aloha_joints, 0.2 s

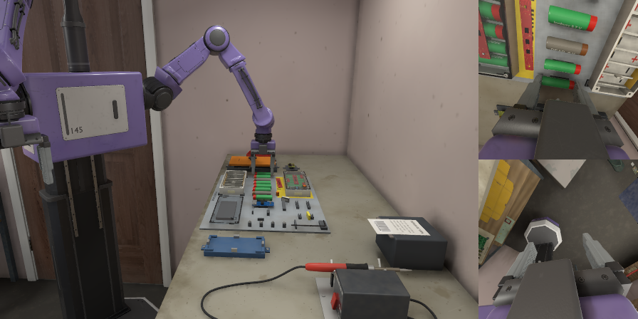R joints 169 -16 -13 121 40 -63 -8, 415 -280 229, 0 0 -100, 0 -100 0, 94. L joints 157 41 -44 110 -13 -32 -79, 303 566 34, 0 0 -100, -77 -64 0, 64. Torso joints 750. Base. Camera 1125 -410 439, -67 69 -27, 72 70 -1
[2.748, 0.708, -0.768, 1.916, -0.232, -0.552, -1.386, 0.68, 2.952, -0.285, -0.233, 2.121, 0.694, -1.094, -0.135, 1.00, 0.750, 0.000, 0.000, 0.000]

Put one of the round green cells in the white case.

[2.787, 0.660, -0.791, 1.944, -0.190, -0.580, -1.342, 0.61, 2.952, -0.284, -0.234, 2.122, 0.693, -1.093, -0.137, 1.00, 0.750, 0.000, 0.000, 0.000]
